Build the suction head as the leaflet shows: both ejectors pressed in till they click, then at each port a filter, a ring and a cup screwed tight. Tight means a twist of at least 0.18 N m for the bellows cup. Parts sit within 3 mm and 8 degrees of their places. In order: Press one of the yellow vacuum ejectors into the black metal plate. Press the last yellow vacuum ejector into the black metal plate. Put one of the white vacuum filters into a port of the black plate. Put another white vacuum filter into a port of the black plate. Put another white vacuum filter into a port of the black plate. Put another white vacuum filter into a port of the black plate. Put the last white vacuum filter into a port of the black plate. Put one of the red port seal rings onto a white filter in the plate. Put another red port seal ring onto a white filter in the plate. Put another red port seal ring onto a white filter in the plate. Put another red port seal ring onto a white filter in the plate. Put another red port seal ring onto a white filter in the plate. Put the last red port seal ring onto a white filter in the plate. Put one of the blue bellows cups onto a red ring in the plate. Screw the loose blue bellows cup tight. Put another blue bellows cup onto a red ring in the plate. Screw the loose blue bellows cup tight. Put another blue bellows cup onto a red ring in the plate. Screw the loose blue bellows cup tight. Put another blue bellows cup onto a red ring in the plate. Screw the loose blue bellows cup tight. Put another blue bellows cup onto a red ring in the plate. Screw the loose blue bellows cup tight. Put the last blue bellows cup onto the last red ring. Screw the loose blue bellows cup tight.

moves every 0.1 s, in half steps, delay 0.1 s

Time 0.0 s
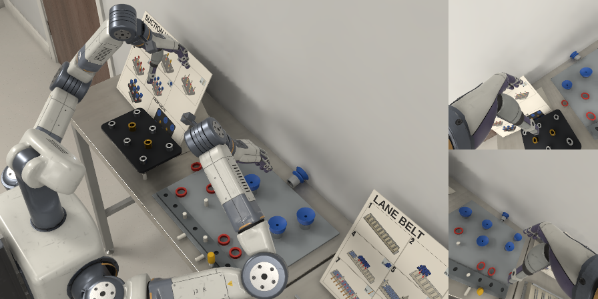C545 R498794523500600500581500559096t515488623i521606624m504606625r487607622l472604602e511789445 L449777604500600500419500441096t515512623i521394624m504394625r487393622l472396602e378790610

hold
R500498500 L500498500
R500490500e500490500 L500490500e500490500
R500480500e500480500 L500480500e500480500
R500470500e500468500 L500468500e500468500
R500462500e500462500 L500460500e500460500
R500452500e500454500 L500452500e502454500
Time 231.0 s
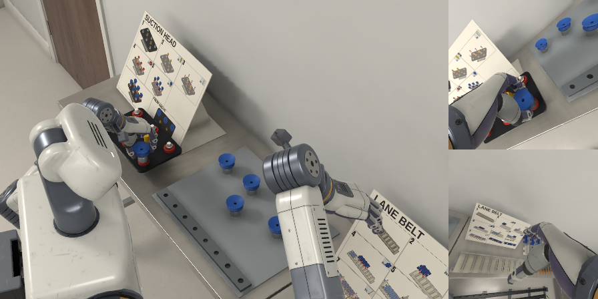C545 R543733433500600500596500529096t515488623i521606624m504606625r487607622l472604602e528728355 L425837588499600500414499448039t515480624i524426625m507425625r491460559l479460553e360803511

L500500500500460500500t500503500i500497500m500497500
L500500498500414500500t500504500i500496500m500496500l500500501e527544447
L500500498500390500500t500503500
L502498500502382500500
L502498502502384500500i500499500r500500501l500500501e601572469
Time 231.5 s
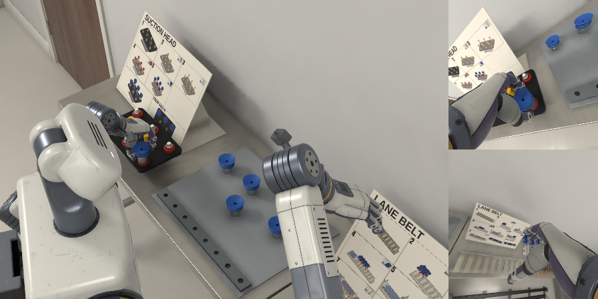C545 R542733432500600500596500529096t515488623i521606624m504606625r487607622l472604602e528728355 L425837588500600499440499420048t515485624i524422625m506421625r491460561l479460555e365809504

L502500502500384502500r500500502l500500502
L502500502500382502500
L502498502500382502500i499500500r500500502l500500502
L500498500500382502500r500500502l500500502e626524534
L500500500500390502500t500495500i500505500m500505500r499500503l500501503e624512536
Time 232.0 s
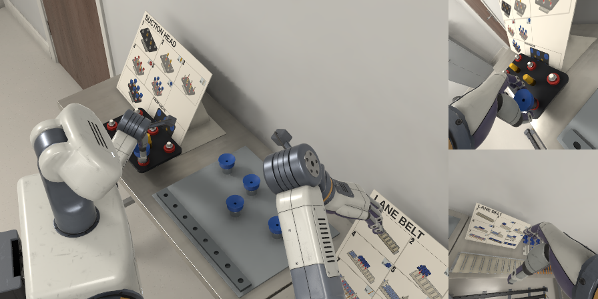C545 R543733433500600500596500529096t515488623i521606624m504606625r487607622l472604602e528728355 L425837588501600500538500407049t515485624i524421625m507421625r491460563l479460557e394825501

L500500500498430502500i500505500
L502500500498472502500t500495500i500505500m500505500
Lt499500500i499500500m500502500
Lt501493499i499504499m500504499r500500499l500500499
Lt502484498i499507499m500507498r500500497l501500497
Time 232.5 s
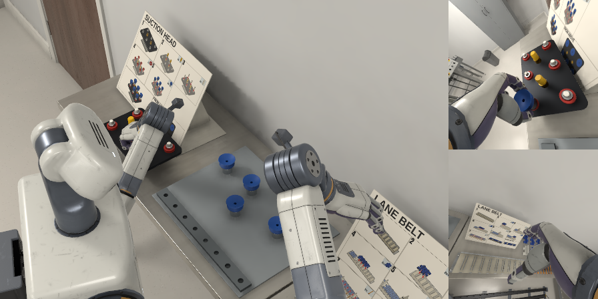C545 R543733433500600500596500529096t515488623i521606624m504606625r487607622l472604602e528728355 L425837588500600500579500438043t515483624i524424625m507425626r490460566l478461560e410826506

Lt502477495i499511498m499510497
Lr500500497l501499497
L500500500500524500500t502478495i499512498m499511497r500500497l501499497
L500500500500568500500m500511497
L498502500500602500500r500500497l500500498
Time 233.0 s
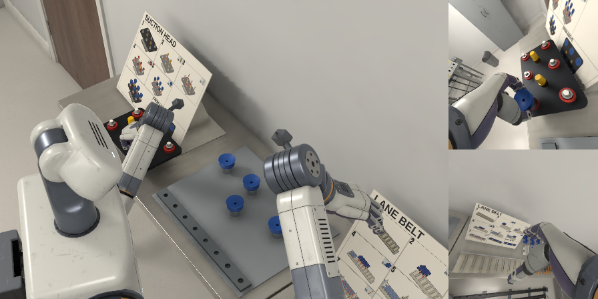C545 R543733433500600500596500529096t515488623i521606624m504606625r487607622l472604602e528728355 L425837588500600500571500429039t515480624i523425625m506426625r490460562l479460555e405826504

L500502500500616500500r500499497l500500498
L500502500500616498500e373466480
L500502500500616498500t501478495m500510497r500499497l500499498
L500502500500616498500
L500502498500618498500
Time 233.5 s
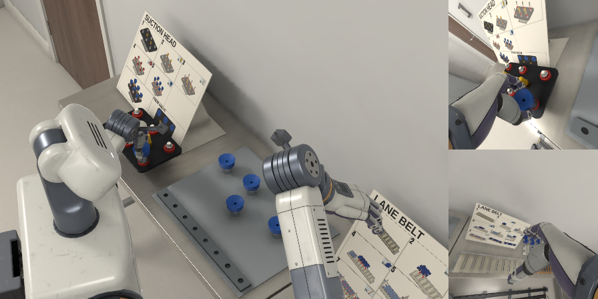C545 R543733433500600500596500529096t515488623i521606624m504606625r487607622l472604602e528728355 L425837588499600500478500403039t515480624i524425625m506426625r490459558l478460552e374816501

L500502498500616498500r500499499l500499499e412424547
L500502500498614498500e441432559
L500500500500588498500t501489498i500506499m500506499
L500500500500546498500t501500500i500501500m500501500r500501500l500501501
L502500498500488500500t500502500i500498500m500498500
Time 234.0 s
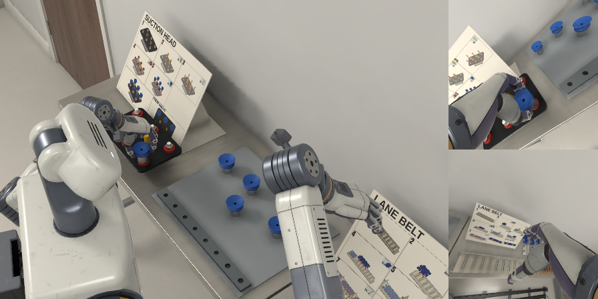C545 R543733433500600500596500529096t515488623i521606624m504606625r487607622l472604602e528728355 L425837588500600501410500457040t514481624i524425625m506426625r490458556l478458551e360802512

L500502498498434500500t500504500i500496500m500496500
L500502498500398500500i500495500m500496500e539554442
L500500500500386500500i500497500
L502498500502382500500t500502500i500499500r500500501
L502498502502382502500m500499500r500500504l501501502
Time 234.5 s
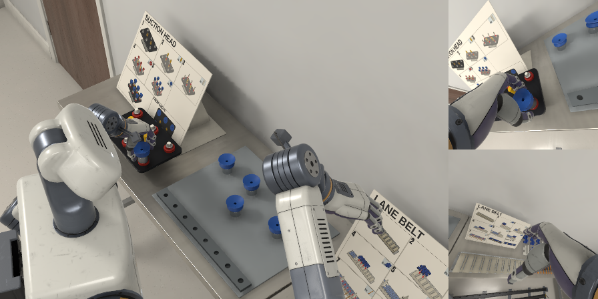C545 R543733432500600500596500529096t515488623i521606624m504606625r487607622l472604602e528728355 L425837588500600499457499410049t514485624i524420625m506421626r490459557l478459552e371815501

L502498502500382502500r500501504l501501505
L502498502500382500500t501500500r500500506
L500500502500384502500
L500500502500382502500r500499503l500500503
L502498500500406502500t500495500i500505500m500505500r500500503l500500503
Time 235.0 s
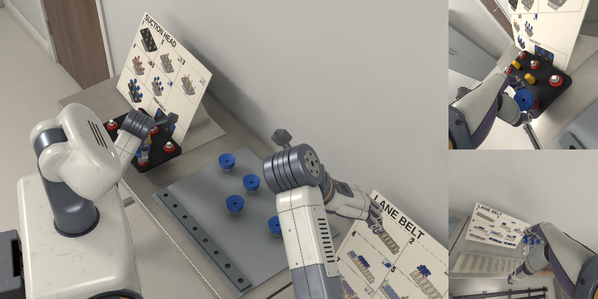C545 R543733433500600500596500529096t515488623i521606624m504606625r487607622l472604602e528728355 L425837588501600500547500412050t515486624i524421625m506421626r490460563l479461557e397825502

L502498500498452502500e563502517
L500500500498512502500t500495500i500505500m500505500
L498502498498568502500t500496500i500505500m500500499
L498500498500602500500t500493499i500503500m500504499r500500499l501500499e390492466
L498500498500614500500t500485498i499507499m500508498r500500497l501500497
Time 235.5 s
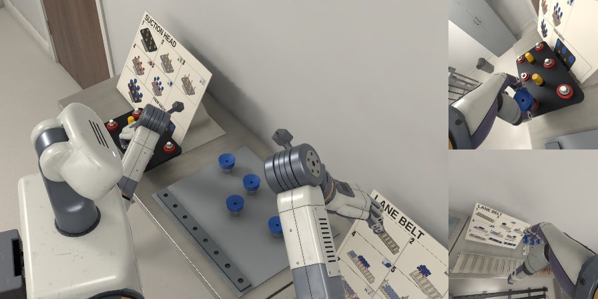C545 R543734433500600500596500529096t515488623i521606624m504606625r487607622l472604602e528728355 L425837588500600499564500423042t515482625i524425626m506424626r490460566l478461560e406826504

L498500500500618500500t501479495i498511498m500512497
L498500500500618498500m500511497r500500497
L498500500500618498500t500478495i499513498m500512497r500500497l500500498
L498500500502618498500l500500498
L500500500500616498500t500479495r500500497l500500498
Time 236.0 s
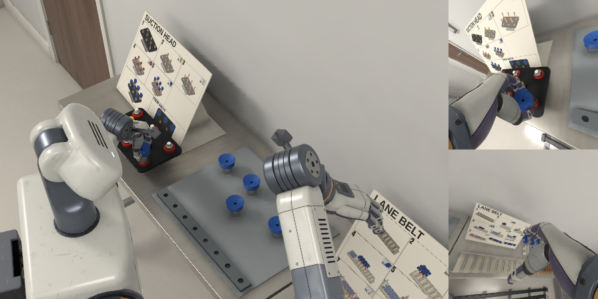C545 R543733433500600500596500529096t515488623i521606624m504606625r487607622l472604602e528728355 L425838588499600499467499406040t516480624i524426626m506425625r490460562l479461557e374817501

L500500500500616498500r500500497l501499498e433428562
L500498500500590496500t500489498i499506499m500506499r500500499l500500499
L500498500500546496500t501500500i500499500m500501500r500500501l500500501
L500498500500488498500t501502500i500497500m500498500
L500500500500434500500t500503500i500495500m500496500
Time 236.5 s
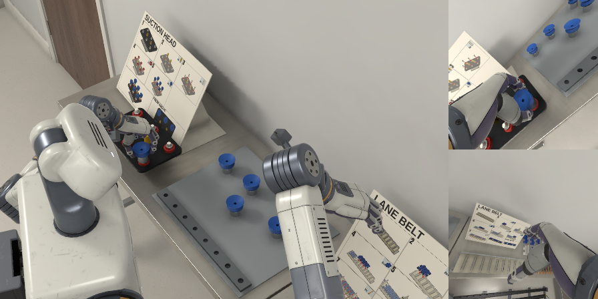C545 R543733433500600500596500529096t515488623i521606624m504606625r487607622l472604602e528728355 L425837588500600500409500458041t515481624i524426626m506425626r491460560l479460554e360802512

L500500498500398500500t500504500m500495500r500500501e539554444
L500498500500386500500t500503500i500497500
L502498502500382500500m500499500r500500502l500500502
L502500502500384502500e611568478
L502500502500384502500r500500502
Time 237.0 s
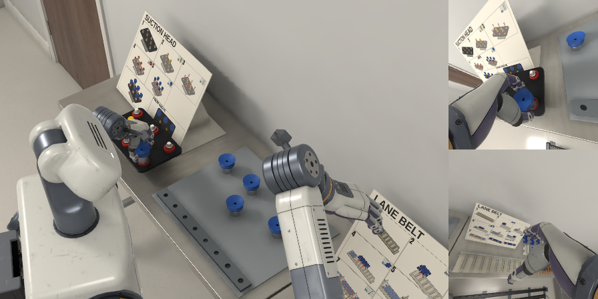C545 R543733432500600500596500529096t515488623i521606624m504606625r487607622l472604602e528728355 L425837588500600499467500406050t515485624i524421626m507420626r491460562l479460556e372815501

L502500500500382502500r500500502l500500502
L502500500500382502500
L502500500500382502500r500500502e626518540
L502498500500408502500t500495500i499506500m500506500r499500502l501501501
L500498502500452502500
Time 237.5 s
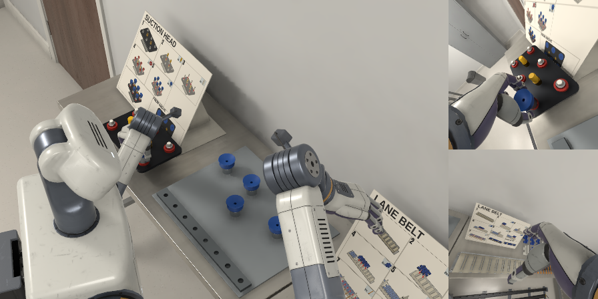C545 R543733432500600500596500529096t515488623i521606624m504606625r487607622l472604602e528728355 L425837588501600500571500429050t515485624i524421626m507420626r491460565l478460559e408826505

L498500500498510502500i500506500m500506500
L498502500498568502500t500496500i500501500m500500499
L498500498500602500500t500493499i500505499m500504499r500500499e388488468
L500500498500616500500t500484497i499509498m500507498r500500497l500500498
L500500500500618500500t501478495i499513497m500511497l501500497
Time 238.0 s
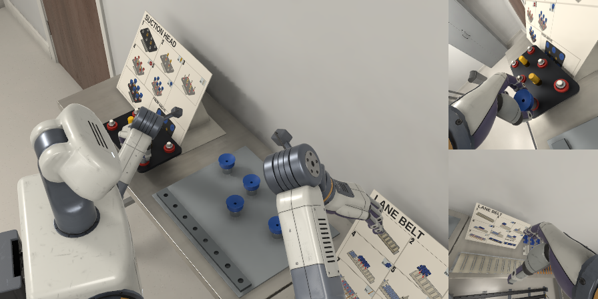C545 R543733432500600500596500529096t515488623i521606624m504606625r487607622l472604602e528728355 L425837588500600500539500408041t516481625i524425626m506425625r490460566l479461559e391824501

L500500500500618500500t500480495r500500497
L500500500500618498500t501479495i498513498m500512497r500500497l501499497
L500500500500618498500
L500498500500618496500r500500497l500500498
L500498500500616496500r500499497l500500498e435424559
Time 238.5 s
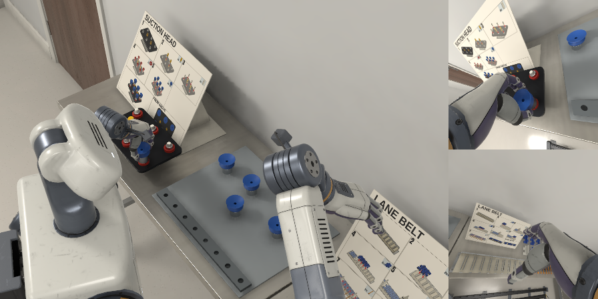C545 R543733433500600500596500529096t515488623i521606624m504606625r487607622l472604602e528728355 L425838588498600500440499420039t515480624i524426626m506426625r490460561l479460555e363808506

L500498500500590496500t501489498i499506499m500506499r500500499l500500499
L500498500500546498500t501500500i501500500m500501500r500500501l500500501
L500498498500494500500t500502500i500498500m500498500
L500500498500450500500t500504500i500496500m500495500
L500500498500422500500i499496500r500500501
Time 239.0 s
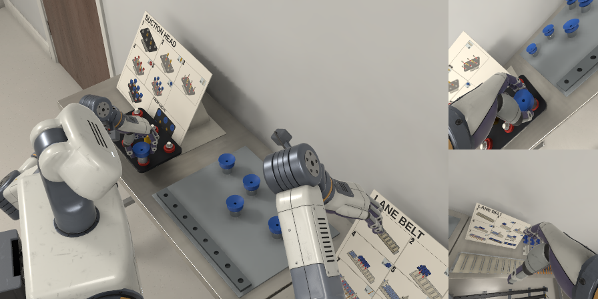C545 R543733433500600500596500529096t515488623i521606624m504606625r487607622l472604602e528728355 L425838588500600500411499455042t516482624i524425626m506425626r490460560l478461555e359801512

L500500500500412500500t500503500e542554452
L500500500502410500500t500501500i500497500r500500502l501500502
L502500502502410500500i500499500r500500503
L502500502500410500500r500499503l500500503
L502500500500410502500r500500502
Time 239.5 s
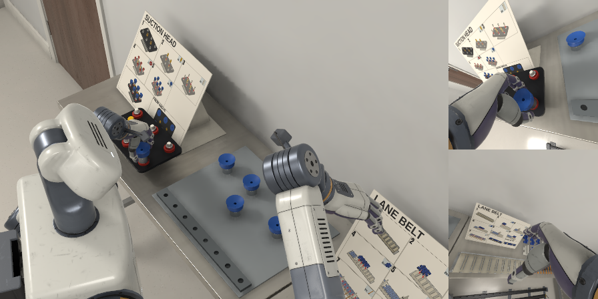C545 R543733433500600500596500529096t515488623i521606624m504606625r487607622l472604602e528728355 L425838588500600500464500407050t515485624i524420626m506421626r490460563l479461557e370814502

L502498500500430502500t500495500i500506500m500505500r500499502l500500502
L500498500500464502500r500500502
Li500506499m500505500
L498502500t499500500m500501499
Lt500493499i499506499m500504499r500500499
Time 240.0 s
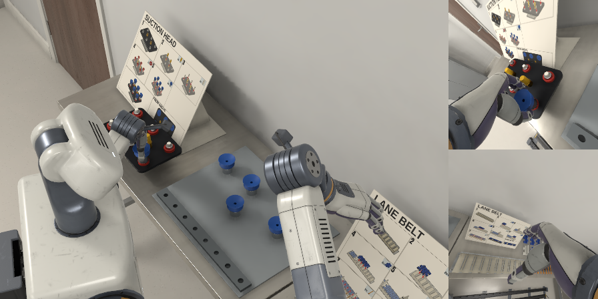C545 R543733433500600500596500529096t515488623i521606624m504606625r487607622l472604602e528728355 L425837588500600500512500401042t516482624i524425626m506424626r490460566l479461559e384821501

Lt500484497i499509499m500508498r500500497l500500497
Lt501478495i499512498m500511497l501500497
L500500498500508500500r500500497
L500500500500546500500t501478495i499513497m499511497r500500497l501499498
L500500500498590500500r500500497l500500498
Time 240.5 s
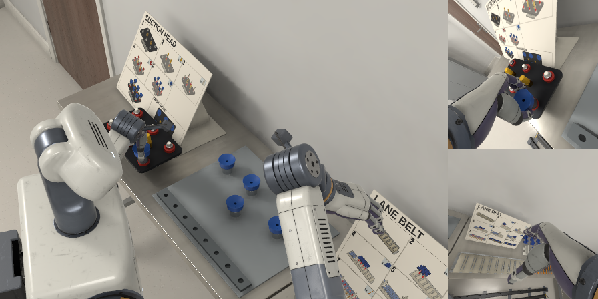C545 R543733433500600500596500529096t515488623i521606624m504606625r487607622l472604602e528728355 L425838588500600500506500400040t515480624i524426626m506425625r490460563l479461556e380820501

L498500498500612500500r500500497l500500498
L498500498500618498500t502478495i498512498m500511497r500500497l500500498
L498502498500616498500e421418552
L500500500500610498500r500499498l500499498
L500500500500572498500
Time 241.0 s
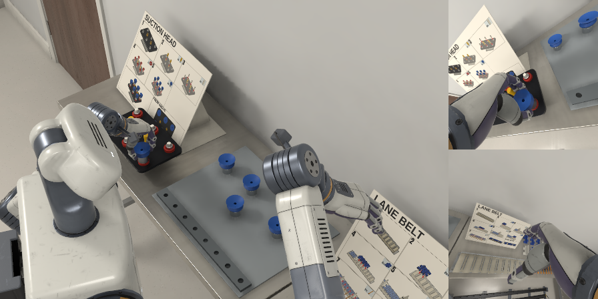C545 R543733433500600500596500529096t515488623i521606624m504606625r487607622l472604602e528728355 L425838588499600500421500439039t515480624i524426626m506426625r491460559l479460553e358801511

L500500500500534498500t502484497i499509498m500508498
Lt500494499i500503499m500502499
L500500500500494500500t499501500i500499500m500498500r500501501l500501501
L500500498498454502500t499503500i500497500m500496500e509522472
L500500498498414502500t499504500i500495500m500496500
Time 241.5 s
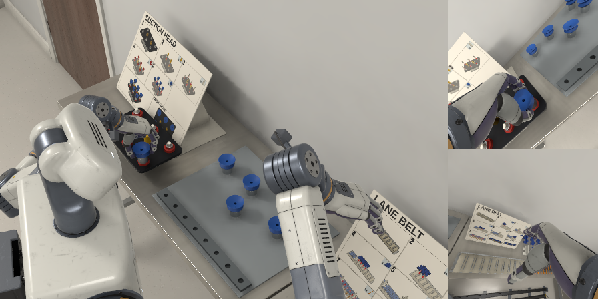C545 R543733433500600500596500529096t515488623i521606624m504606625r487607622l472604602e528728355 L425838588500600500409500458042t516482624i524426625m506425625r491460558l479460552e357799513

L500500500500392500500t500503500m500497500e549568443
L500500502502386500500m500499500
L502500502502382500500r500500502l500500502
L502498502502382502500l501501503
L502498500500384502500r499499505l501500505
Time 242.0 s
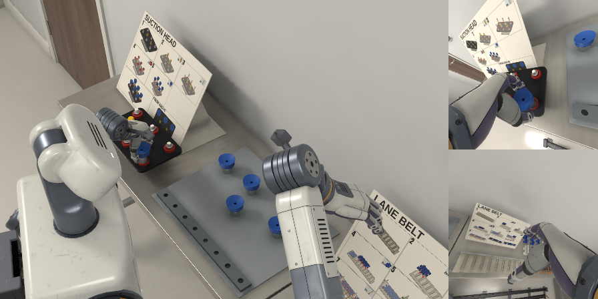C545 R543733432500600500596500529096t515488623i521606624m504606625r487607622l472604602e528728355 L425838588500600500477500403049t515485624i524421625m506421625r491460559l478460554e371815502

L502500500500386502500
L502500500500384502500
L500500500498390502500t500495500i500505500m500505500r500500503l500500502
L502500500498430502500e595508521
L502500502498480502500t500495500i500505500
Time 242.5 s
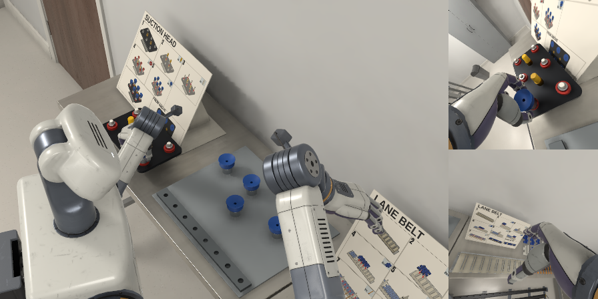C545 R543733433500600500596500529096t515488623i521606624m504606625r487607622l472604602e528728355 L425838588501600500575500434045t515483624i524423626m506423625r490460565l479461559e407826506

L498502500498542502500t500499500i500501500m501500500
L496500500500588502500t501494499i499504499m500504499r500500499l500500499
L498500498500612500500t501485497i499507499m500508498r500500497l500500497
L500500498500614500500t500478495i499510498m500511497
L500498500500598498500i499510498r500500497l501500497
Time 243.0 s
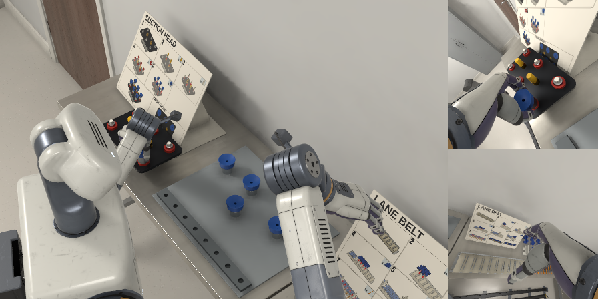C545 R543733432500600500596500529096t515488623i521606624m504606625r487607622l472604602e528728355 L425838588499600500538500407041t517481624i523425625m506425625r490460565l479461559e394824502

L500498500500578498500t497479495i499512498m500511497r500500497l501499498
L502498500500570498500t495479495m500510497l501499498
L504498500502564498500t494479495r500500497l500500498
L502500500500500500500t492480495l500500498
Lr500499497l500500498
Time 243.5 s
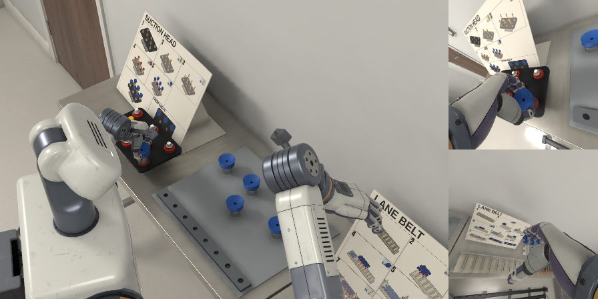C545 R542733433500600500596500529096t515488623i521606624m504606625r487607622l472604602e528728355 L425838588499600500468499405038t521480624i523426625m504427625r490460561l479460555e373816501

hold
Lr500499498l500499498
hold
Li499510498r500499499
Lt497491498i500505499m501505499
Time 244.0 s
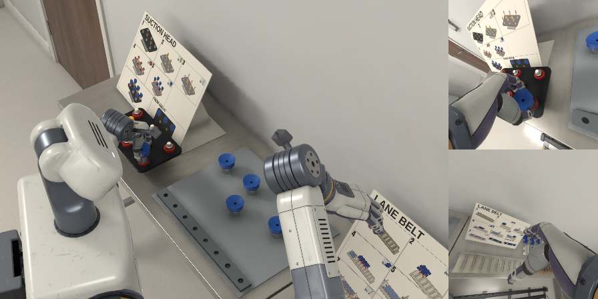C545 R543733433500600500596500529096t515488623i521606624m504606625r487607622l472604602e528728355 L425838588499600499480499402039t517480624i524426625m505426625r490459557l478459552e376818501

L498498500t500501500i500499500m500499500r500500501l500501501
Lt500502500i500498500m500498500
Lt500504500i499496500m500496500
Lt499508500i499491500m500491500r500500502l500500502
Lt498509500m501492500r500502503
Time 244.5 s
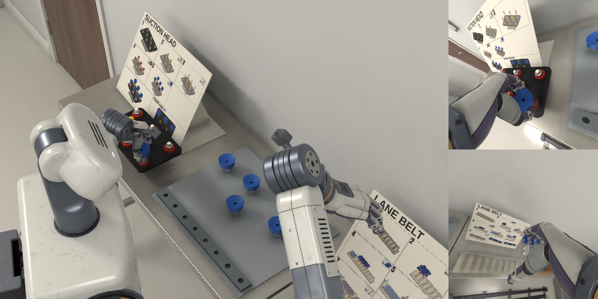C545 R543733433500600500596500529096t515488623i521606624m504606625r487607622l472604602e528728355 L425838588499600499479499402045t517483624i524423625m505423625r490459558l478460553e376818501

Lt498506500i500495500m501495500r500502503l501501505
Lt499502500r500502503
Lr500500502l501501504
Lr500500502
Lr500500502l500500502
